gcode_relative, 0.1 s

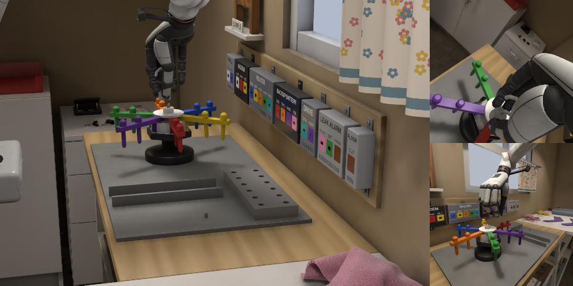R 546 -9 207, 0 0 -100, -19 98 0, 21, tips 21 45 176, 30 85 178, 6 88 178, -17 81 173, -39 84 155. Base. Camera 243 -1760 583, 23 93 -28, 97 -24 0

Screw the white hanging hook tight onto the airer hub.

G91 G1 X4.8 Y11.7 Z-1.7 A-0.2 B0.0 C3.2 S5.9
